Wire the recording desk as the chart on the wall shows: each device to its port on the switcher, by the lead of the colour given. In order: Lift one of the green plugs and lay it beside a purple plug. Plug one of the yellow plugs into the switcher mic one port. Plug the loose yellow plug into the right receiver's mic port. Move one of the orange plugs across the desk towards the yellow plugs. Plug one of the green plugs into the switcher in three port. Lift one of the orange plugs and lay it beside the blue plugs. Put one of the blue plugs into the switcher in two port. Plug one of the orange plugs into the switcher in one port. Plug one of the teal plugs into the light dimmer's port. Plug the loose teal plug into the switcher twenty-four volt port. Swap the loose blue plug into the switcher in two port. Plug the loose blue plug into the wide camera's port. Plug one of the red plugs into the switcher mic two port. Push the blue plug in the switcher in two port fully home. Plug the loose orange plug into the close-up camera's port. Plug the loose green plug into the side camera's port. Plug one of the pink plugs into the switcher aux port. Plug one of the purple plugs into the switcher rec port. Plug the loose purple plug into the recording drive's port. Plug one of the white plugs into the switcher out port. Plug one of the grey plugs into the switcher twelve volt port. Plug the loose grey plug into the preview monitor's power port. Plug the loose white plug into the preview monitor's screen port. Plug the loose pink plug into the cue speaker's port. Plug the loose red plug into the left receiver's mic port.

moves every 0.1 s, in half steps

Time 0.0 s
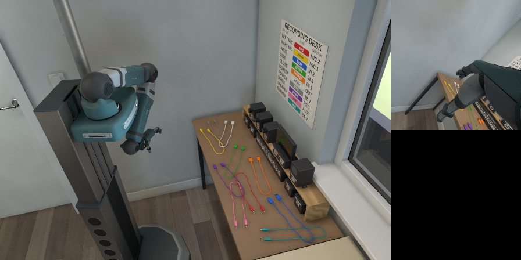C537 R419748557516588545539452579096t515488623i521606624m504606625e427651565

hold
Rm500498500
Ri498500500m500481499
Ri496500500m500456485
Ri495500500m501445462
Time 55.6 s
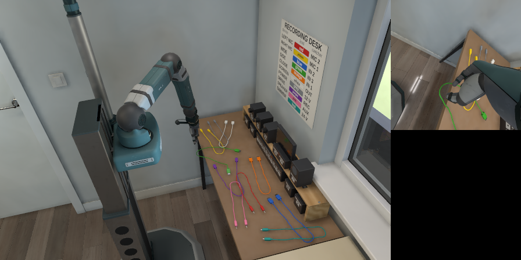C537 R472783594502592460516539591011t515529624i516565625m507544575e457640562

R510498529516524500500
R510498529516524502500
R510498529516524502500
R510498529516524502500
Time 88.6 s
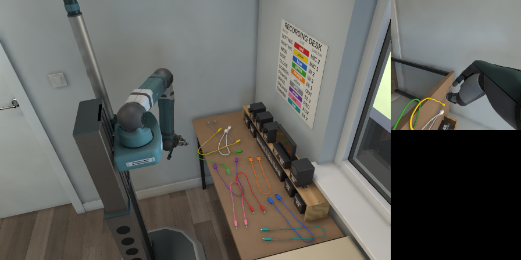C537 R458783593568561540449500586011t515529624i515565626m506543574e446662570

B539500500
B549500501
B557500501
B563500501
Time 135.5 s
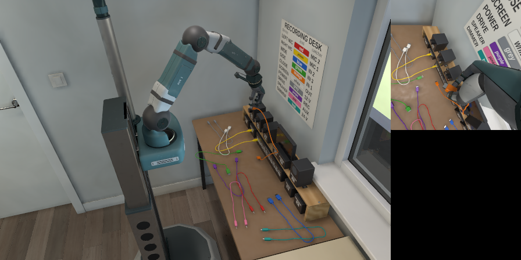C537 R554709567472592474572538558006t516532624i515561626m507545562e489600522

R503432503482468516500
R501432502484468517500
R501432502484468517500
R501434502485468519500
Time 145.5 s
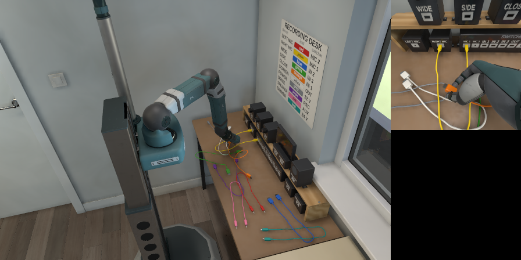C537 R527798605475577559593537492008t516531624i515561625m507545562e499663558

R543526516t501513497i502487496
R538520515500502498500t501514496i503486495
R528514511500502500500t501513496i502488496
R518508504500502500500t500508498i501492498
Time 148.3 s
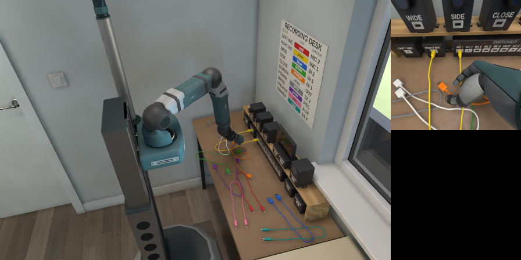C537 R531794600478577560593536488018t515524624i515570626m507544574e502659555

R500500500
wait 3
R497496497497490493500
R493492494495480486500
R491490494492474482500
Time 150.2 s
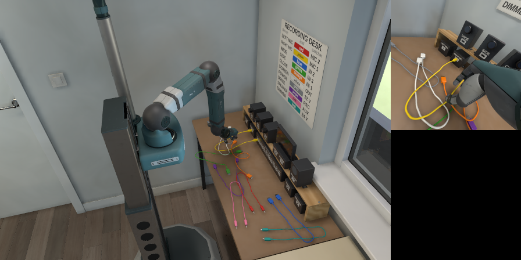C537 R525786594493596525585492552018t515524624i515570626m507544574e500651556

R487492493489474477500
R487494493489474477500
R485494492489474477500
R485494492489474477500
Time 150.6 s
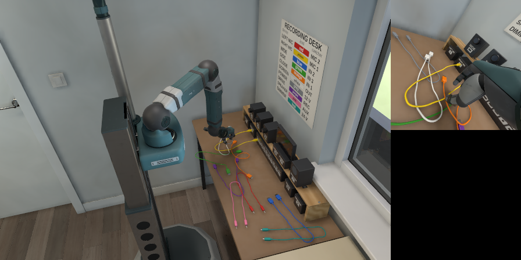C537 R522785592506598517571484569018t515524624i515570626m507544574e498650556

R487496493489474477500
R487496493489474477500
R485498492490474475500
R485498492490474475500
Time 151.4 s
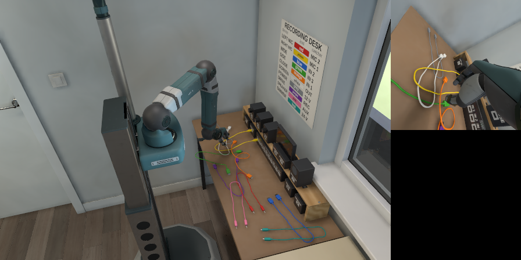C537 R518784588536593509533478592018t515524624i515570626m507544574e496652559

R488502491488476472500
R486502490488476472500
R486502490488476472500
R486502490488478472500
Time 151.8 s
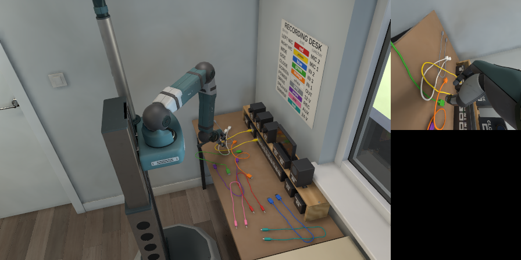C537 R516784586552585509512482598018t515524624i515570626m507544574e494654561

R488502491488478472500
R488502491488478472500
R486504489488478472500
R486504489490478473500
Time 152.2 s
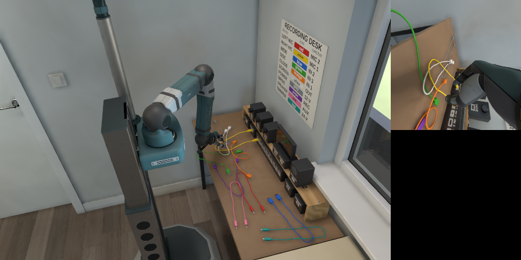C537 R514784584567574512492491599018t515524624i515570626m507544574e493658562

R488502491490480473500
R492502492491484477500
R493502494493488484500
R497502497496494491500
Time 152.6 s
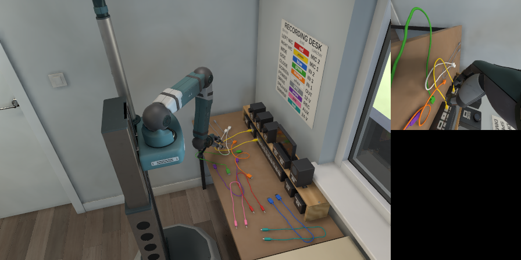C537 R512784583576563516479499598018t515524624i515570626m507544574e492662563

hold
hold
hold
B504500500
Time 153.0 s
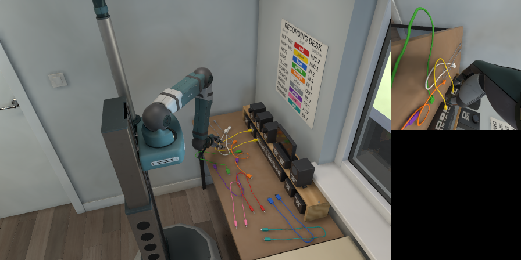C537 R512784583577562517478500598018t515524624i515570626m507544574e492662563

B517500500
B533500500
B543500500
B544500500
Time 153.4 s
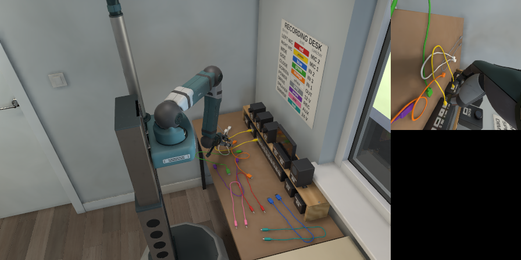C537 R526784586577562517479500598018t515524624i515570626m507544574e503662566

B535500500
B518500500
hold
hold
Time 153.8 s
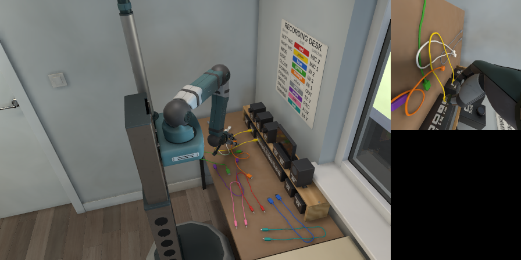C537 R532784587577562517479500598018t515524624i515570626m507544574e512662568

hold
hold
hold
hold
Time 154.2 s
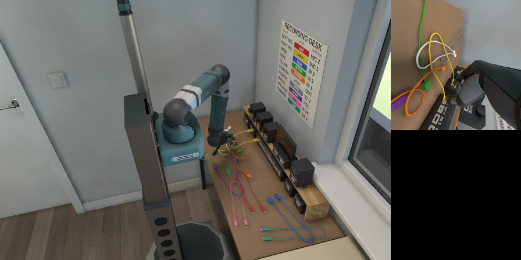C537 R532784587577562517479500598018t515524624i515570626m507544574e512662568

R502524500
R506550499
R506554499
R502542499
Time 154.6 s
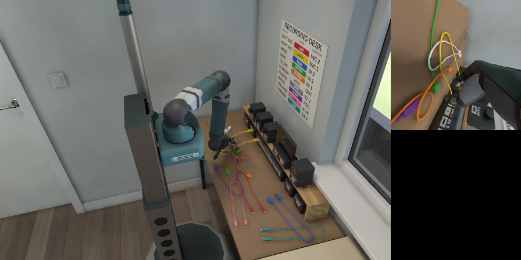C537 R534793587577561516479500598018t515524624i515570626m507544574e513670567

R500524500
R500508500502500500500
hold
R500500500500500500500
hold
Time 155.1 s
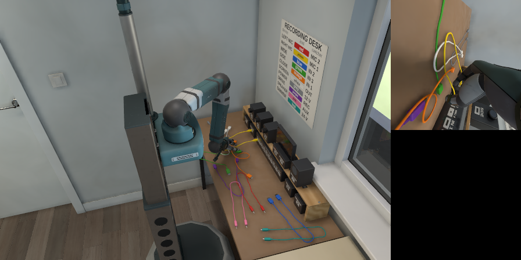C537 R534795587577561516479500598018t515524624i515570626m507544574e512673567

hold
hold
R508516500500502500500t500502499i500496499
R516532502t501507499i501491498m500500498
R516534502500502500500t500502500i500496500m499500500
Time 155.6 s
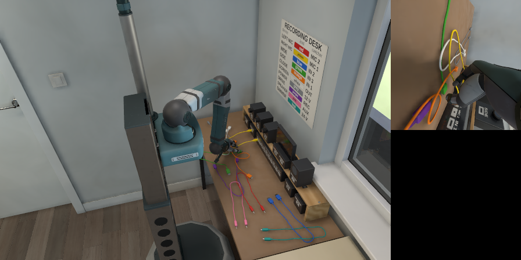C537 R536799588578561515480500598012t515527624i516564624m507544573e513676566

R510528502500502500500t501507499i501494499m500500498
R504524501t500498501i500504501m500500501
R500518500
R500512500i499505501
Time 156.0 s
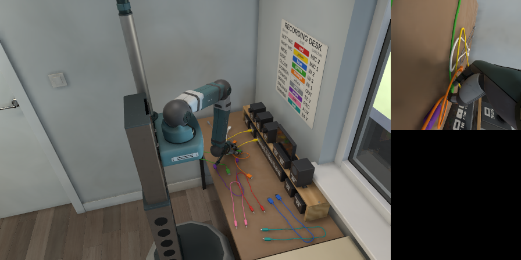C537 R537804588578561515481500598012t514528624i516566625m506543574e513681565

Ri499502500
R500502500
Rt502504501i500495500
hold
Rt501505500i500495500
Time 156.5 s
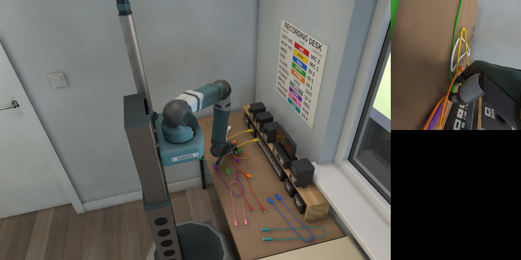C537 R536804588578561515481500598009t513530625i515564626m506544574e513681565

Rt502507500i501494500
Rt502505499i500496499
Rt503513496i502488496m500500498
Rt504521493i503481493m500500497
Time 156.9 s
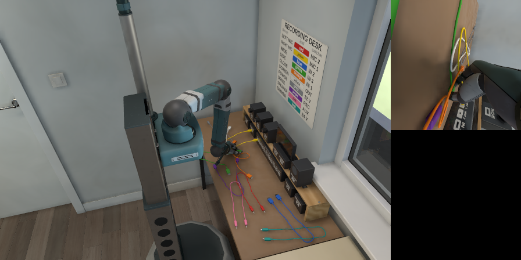C537 R537804588578561515481500598007t513531625i515562626m506544574e513681565

Rt504523493i503480493m500500497
Rm500500497
Rm500500497
Rm500500497
Rm500500497
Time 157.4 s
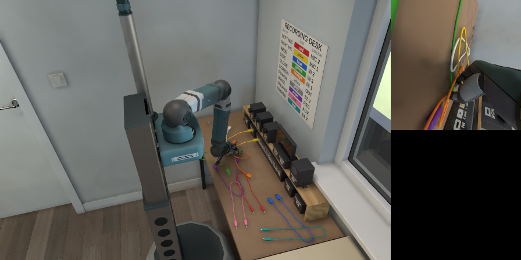C537 R537804588578561515481500598006t512532625i515561626m507544569e513681565

hold
Rm500500497
hold
Rm500500498
Rt504515495i502487495m500500501
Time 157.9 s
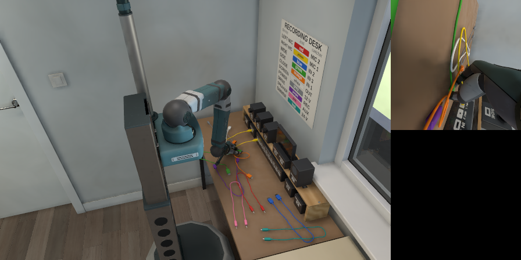C537 R537804588578561515481500598006t512532625i515561626m507544565e513681565

Rt504503498i501498498m500499505
Rt503495500i500506500
Rt503494500i500507500
Rt503494500i499507501m499500502
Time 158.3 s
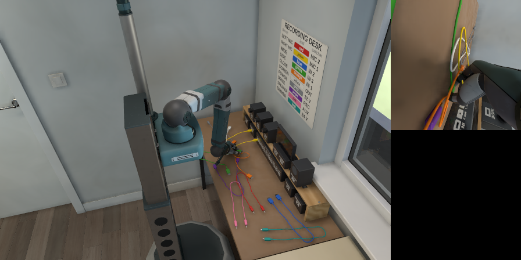C537 R537804588578561515481500598011t513529624i515566625m507543570e513681565

Rt504494500m499500502
Rt504494500i500503500m500500502
Ri500500499m500500502
R499502498t504496501i500498500m500500502
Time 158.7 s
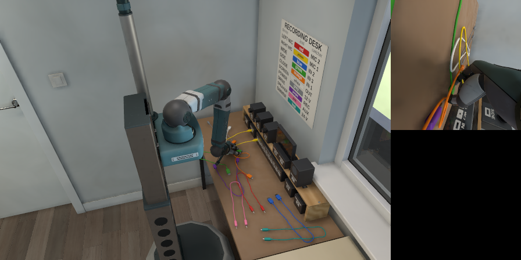C537 R537804588578561515481500598016t514526623i515569625m506543572e513681565

R499504498t505496501
Rm500501502
hold
Rt502502501i500494500
Rt502503501
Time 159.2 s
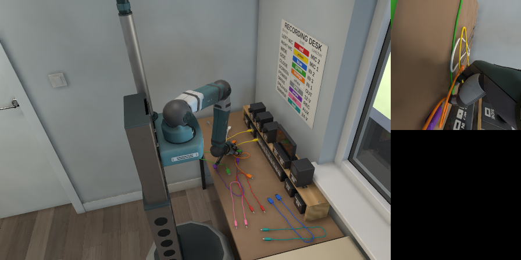C537 R536804588578561515481500598015t513526624i515568626m506544574e513682565

Rt502503501i501493500
Rt502505500i501492499
Rt502505500i501492499
R500504502t502506500i501492500
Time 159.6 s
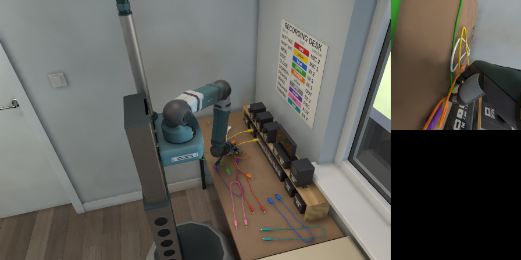C537 R536804588578561515481500598010t513528625i515561626m506544575e513682565

Rt503505499i501495499
Rt503514497i502486496m500500497
Rt504522494i504479492
Rt504524493i504478491m500500497
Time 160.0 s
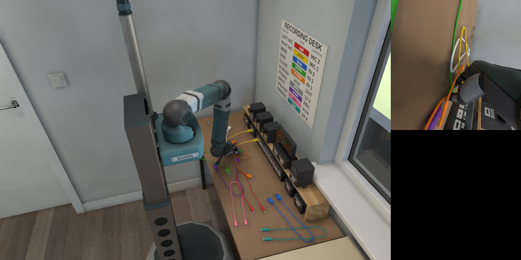C537 R536804588578561515481500598007t513530625i516559626m506544572e513682565

Rm500500497
Rm500500497
Rm500500497
Rm500500497
hold
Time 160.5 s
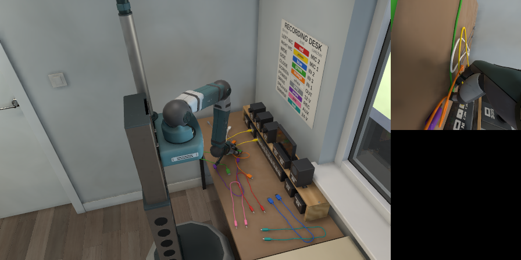C537 R536804588578561515481500598007t512530625i516559626m506544568e513682565

Rm500500497
hold
R499490498m500500497
R500466498
R493436494t504520494i503481493m500501498
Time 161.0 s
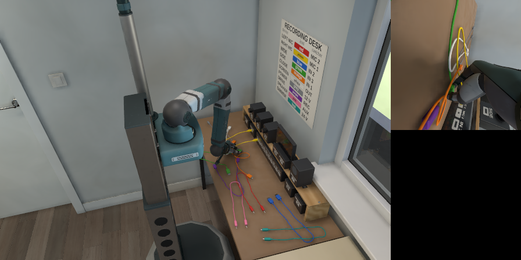C537 R536801588578561515481500598007t513530625i516559626m507544564e513679566

R478418480500498500500t503514496i502487496m500501498
R460422462t503513496
R442444443500496498500t503515496i502485495
R428468432500494498500t503517495i503483494
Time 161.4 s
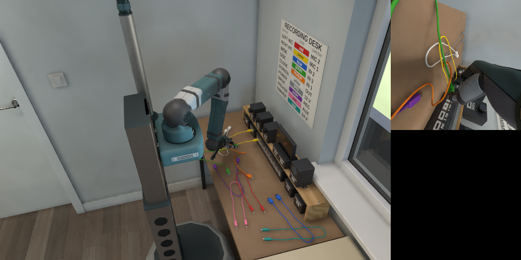C537 R528786580577561517479500598008t513530625i516560626m507545563e512666568

R423486426501492496500t503518495i503481493
R422498422501490496500t503520494i503479492
R420508421501490496500t504522493i504478491
R425520427502490499500
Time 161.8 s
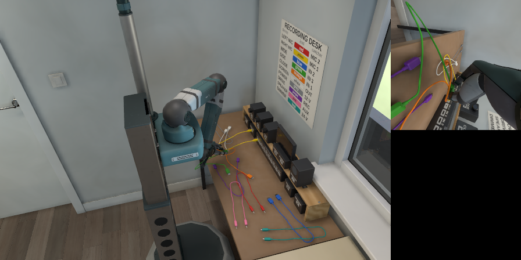C537 R512784565577560522472500596007t513530625i516559626m507545562e508677570

R435532437502490499500
R450538451500492498500t504519495i497482493
R467534465500494498500t505512497i494488496
R480524481500496500500t505510498i494489496
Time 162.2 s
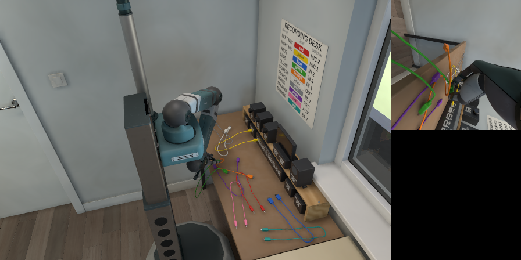C537 R501791555576559528467499594006t510532625i519559627m507545562e502693569

hold
Rt504512497
R500500500
hold
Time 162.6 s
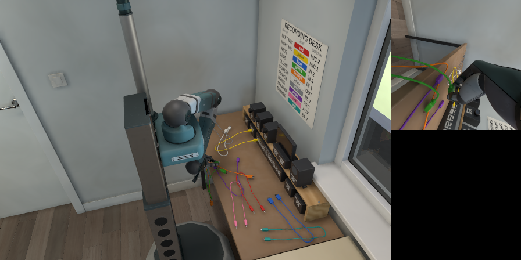C537 R500792554576559528466499594007t513530625i515560627m507545562e501695569

hold
B505500500
B518500500
B534500500
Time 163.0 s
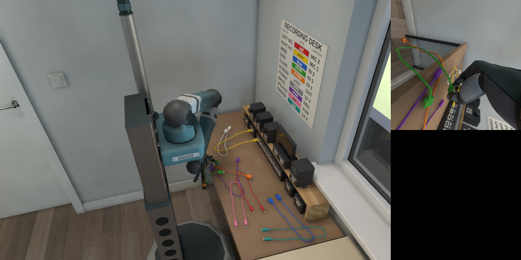C537 R502792554576559528466499594008t513530625i515560627m507545562e503695569

B546500500
B551500500
B549500500
B539500500
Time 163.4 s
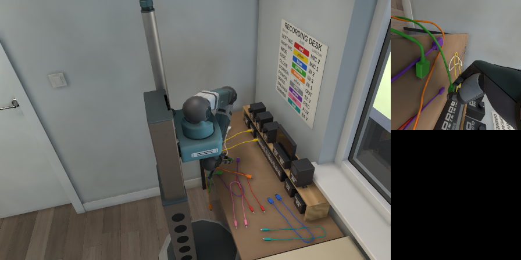C537 R522793559575559528466499594008t513530625i515560627m507545562e523695574

B524500500
hold
B501500500
B501500500
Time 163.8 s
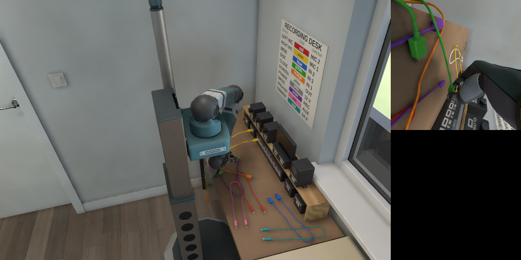C537 R528792560576559528466499594008t513530625i515560627m507545562e529695575

B503500500
B504500500
B505500500
B506500500
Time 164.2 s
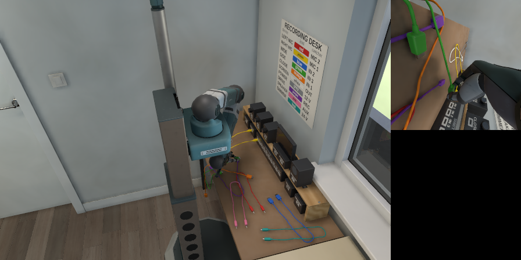C537 R530792560576559528466499594008t513530625i515560627m507545562e531695575

B507500500
B507500500
B508500500
B509500500
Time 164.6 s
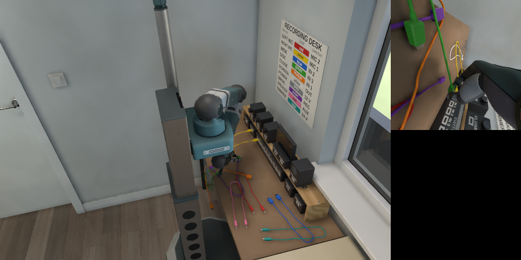C537 R533792561576559528466499594008t513530625i515560627m507545562e534695576

B510500500
B510500500
B511500500
B511500500
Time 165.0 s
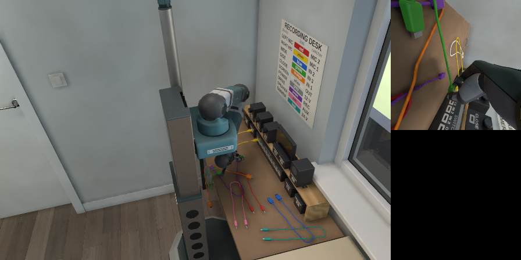C537 R537792562576559528466499594008t513530625i515560627m507545562e538695577

B511500500
B511500499
B511500500
Rt501512497i502486496 B511500500
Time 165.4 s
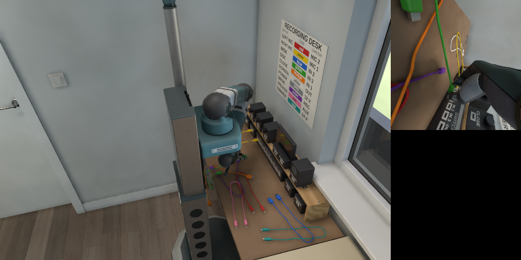C537 R542792563576559528466499594008t513530625i515560627m507545562e542695578

B511500500
B510500500
B509500500
B509500500
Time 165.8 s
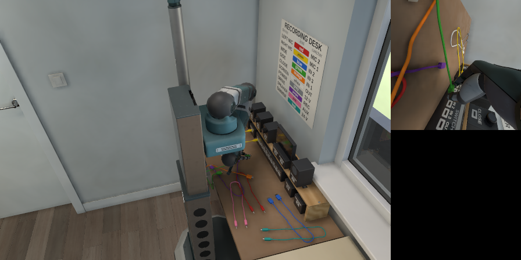C537 R546792564575559528466499594008t513530625i515560627m507545562e547695579

B509500500
B508500500
B507500500
B506500500
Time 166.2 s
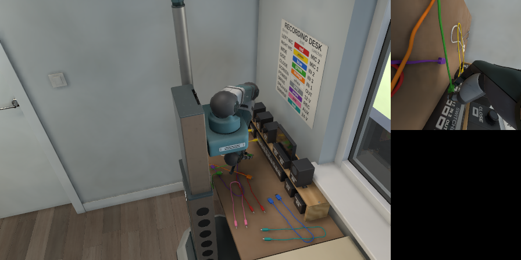C537 R549792564575559528466499594008t513530625i515560627m507545562e550695579

B505500500
B505500500
hold
B502500500
